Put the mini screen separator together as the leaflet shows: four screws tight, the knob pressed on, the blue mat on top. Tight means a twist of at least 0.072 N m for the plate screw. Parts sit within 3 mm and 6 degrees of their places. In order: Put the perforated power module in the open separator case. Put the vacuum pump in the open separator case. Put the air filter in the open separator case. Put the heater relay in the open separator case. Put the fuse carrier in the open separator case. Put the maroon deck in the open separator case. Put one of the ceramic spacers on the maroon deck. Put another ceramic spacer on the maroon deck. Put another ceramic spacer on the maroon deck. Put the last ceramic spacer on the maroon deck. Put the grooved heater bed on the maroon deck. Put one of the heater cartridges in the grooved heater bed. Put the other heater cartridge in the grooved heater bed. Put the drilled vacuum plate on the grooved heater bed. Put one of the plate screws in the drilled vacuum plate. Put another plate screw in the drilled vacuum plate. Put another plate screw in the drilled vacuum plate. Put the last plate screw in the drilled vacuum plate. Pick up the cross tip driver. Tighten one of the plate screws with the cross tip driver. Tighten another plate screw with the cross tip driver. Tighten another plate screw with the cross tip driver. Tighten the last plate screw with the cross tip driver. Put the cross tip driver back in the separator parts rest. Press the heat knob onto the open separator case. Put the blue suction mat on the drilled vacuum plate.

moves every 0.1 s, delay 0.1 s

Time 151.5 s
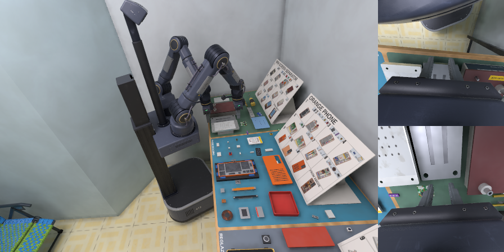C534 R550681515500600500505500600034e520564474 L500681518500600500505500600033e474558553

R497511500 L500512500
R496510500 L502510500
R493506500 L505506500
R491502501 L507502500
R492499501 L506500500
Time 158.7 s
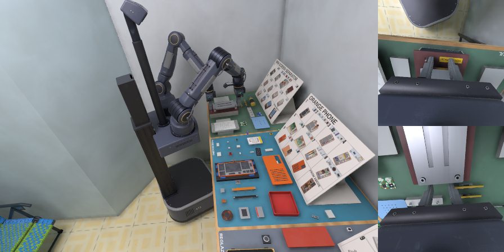C534 R558675545498600500505500600034e525571491 L508674548499600500505500600033e469554577

R499498500500500500540 L499499500500500500488
R499491500500500500540
R499483499500500500540
R497474497500500500540e494490490
R494469493500500500540e491487485 L499498499
R488474481500500499534 L499492499
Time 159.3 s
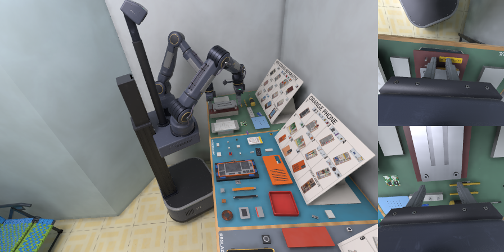C534 R557665544498600500505500600086e522566487 L508674548498600500505500600021e469553577

R480485469 L500484500
R473494456 L502475501500498500500
R468498447 L507471503500494500500
R466499444 L518477507500485500500
R465499444500501500500 L531487512500475500500
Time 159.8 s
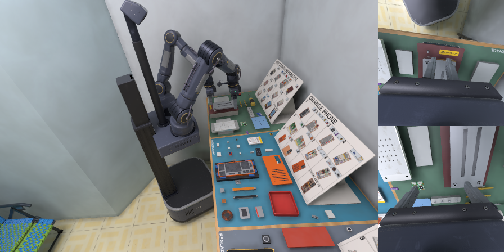C534 R543661522499600500505500600106e509555470 L512662549499600499495501600021e463551579

R466500444 L542495517500467500500
R466500444 L548499519500462500500
R468501448500500500500 L551500520501460499500
R471505455 L552500520501459499500
R480513470 L550499520501460499500
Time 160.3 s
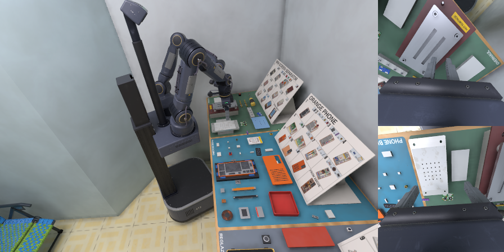C534 R526662495500600501505499600106e489548454 L536661558499600499434500576021e475557575

R489521484499500500500 L551500521500460499500
R496522494 L551500521500460499500
R498519499 L549501520501462499500
R499510500 L539506516501469499500
R499503500 L529515511500477499500
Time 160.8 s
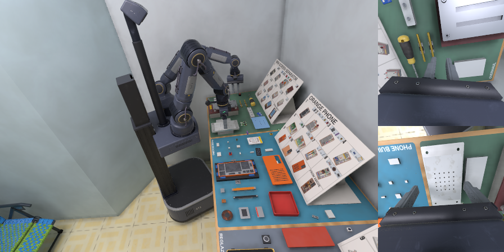C534 R523672491500600500506500600106e493549455 L560662567500600500402500522021e488568571

L515528507500487499500
L506537503
L500534501500499500500
L499522500
L499511500
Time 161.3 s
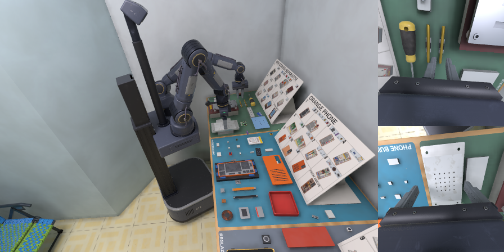C534 R524672491500600500505500600106e494550455 L566677569499600500400499505021e497581569

hold
hold
hold
L499502500
L499506500
L499512499
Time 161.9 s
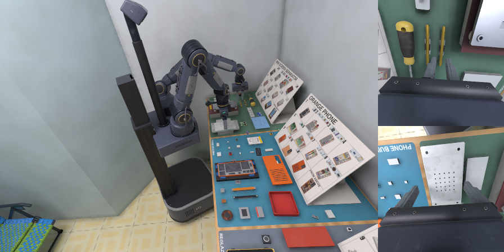C534 R524672491500600500505500600106e494550455 L566680569500600500400500506021e498582569

L499516499
L499514500
L498510501
hold
L499501500
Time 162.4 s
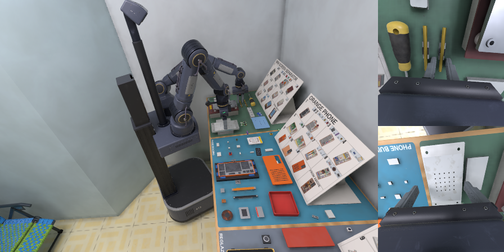C534 R524672491500600500505500600106e494550455 L566686569500600500400500506021e500585569

hold
hold
L499499500500500499478
hold
hold
hold
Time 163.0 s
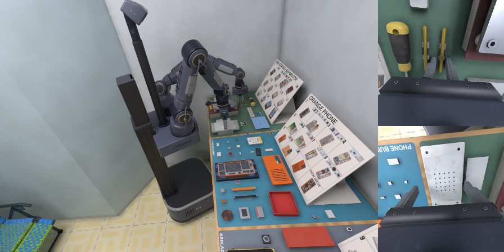C534 R524672491500600500505500600106e494550455 L566686569501600500400501506013e500585569

hold
hold
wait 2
L499493501
L498484501
L498468500500501500500
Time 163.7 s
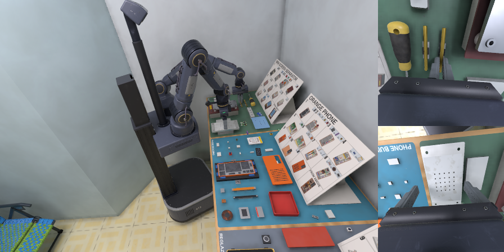C534 R524672491500600500505500600106e494550455 L566683569500600500400500506006e499583569

L496458497500504500500
L491456491500514500500
L483464485500525501500e482476504
L478477482500533501500e483479506
L476488479500537500500
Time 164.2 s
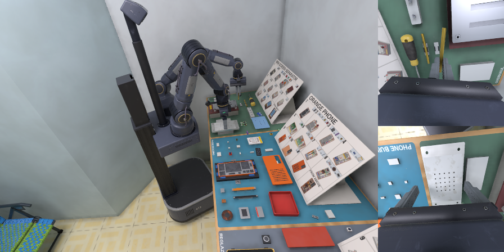C534 R524672491500600500505500600106e494550455 L560665564500600500407500537006e490571571

L476496477500538500500
L475498477500539500500
L475499478500538500500
L474499477500539500500
L475500478500539500500
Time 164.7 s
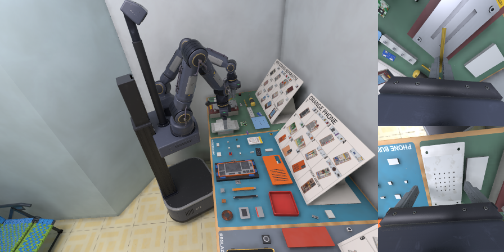C534 R524672491500600500505500600106e494550455 L549664553501600500446500584006e485565572

L476502478500538500500
L478506480500534501500
L482508484500528501500
L488508490500517500500
L494505496499507500500
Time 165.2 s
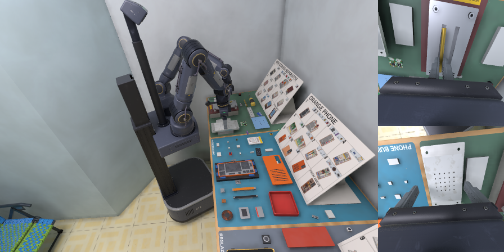C534 R524672491500600500505500600106e494550455 L538667543500600500504500600006e482563573

L497502499
L499500501500500500500
hold
hold
L499501501
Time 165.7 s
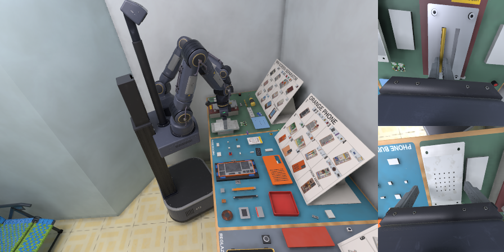C534 R524672491500600500505500600106e494550455 L538668543500600500506500600006e482563573

L499502501
L499503501
L499503500500499499500
hold
hold
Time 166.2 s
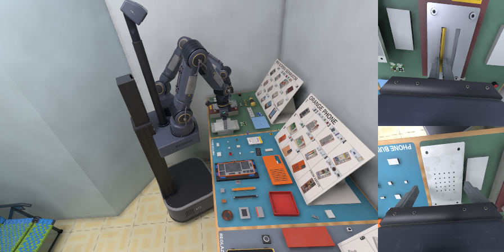C534 R524672491500600500505500600106e494550455 L538669543501600500505500600006e483563573

hold
L499500500
L499502500
L499503500
L499502501
hold
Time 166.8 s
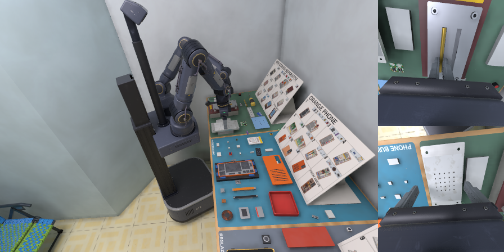C534 R524672491500600500505500600106e494550455 L538670543501600500505500600006e483564573

hold
hold
L499499500500500500510
L499499500500500500507
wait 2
L499497500
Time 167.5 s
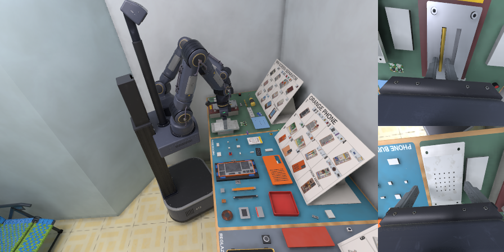C534 R524672491500600500505500600106e494550455 L538670543500600500505500600013e483564573

L499491501500499500500
L503484503500495500500
L509479507500488500500
L517480513500478500500
L524486519500469500500
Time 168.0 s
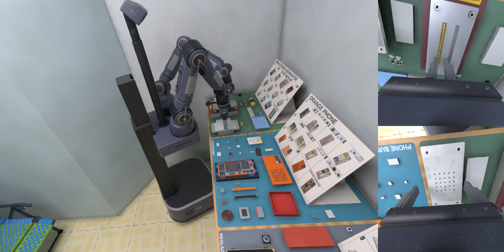C534 R524672491500600500505500600106e494550455 L542663546500600500488500599013e481562573

L529493522500463500500
L532497524500461500500
L532499524500461500500
L530499523500462500500
L530500523500461499500
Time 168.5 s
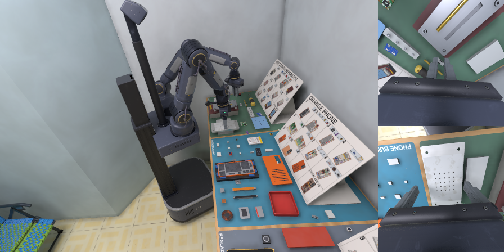C534 R524672491500600500505500600106e494550455 L558661557499600500428500570013e489569570

L530501523500461499500
L529506522500463499500
L528514521500464500500
L521524517500472500500
L514533511500482499500
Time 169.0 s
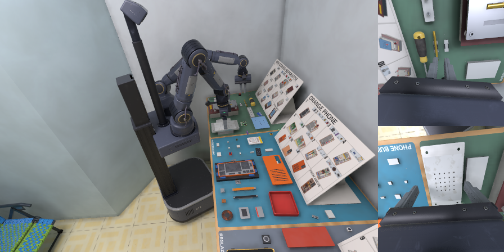C534 R524672491500600500505500600106e494550455 L573667568499600500401499513013e499584569

L506532505500492499500
L501526502
L499514501
L499506500
hold
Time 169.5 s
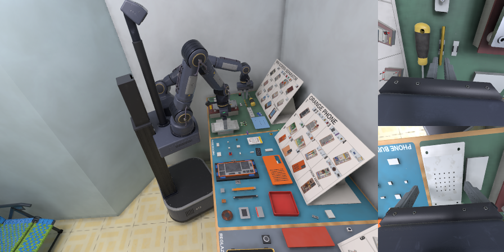C534 R524672491500600500505500600106e494550455 L575678569500600500400500506013e502590569

hold
hold
L499502500500500500508
L499506500
L499512500
L499516500
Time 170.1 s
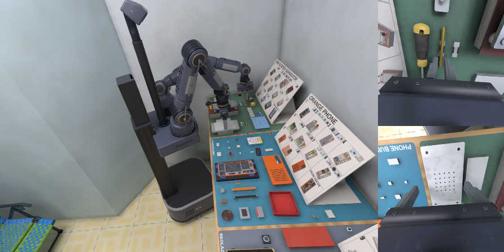C534 R524672491500600500505500600106e494550455 L575681569500600500400500506021e503592569

L498514500
L498510500
hold
hold
hold
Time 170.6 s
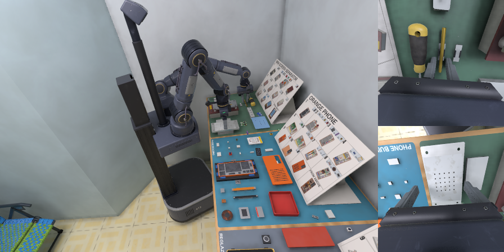C534 R524672491500600500505500600106e494550455 L575686569500600500400500506021e504594569

hold
L499499500500499500478
hold
hold
hold
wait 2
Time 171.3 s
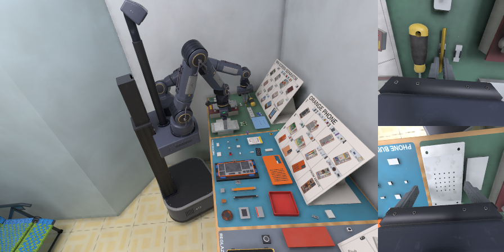C534 R524672491500600500505500600106e494550455 L575686568500600500400500505007e504594569

hold
hold
L499492501
L499483501
L498468500500502499500
L495459498500505500500
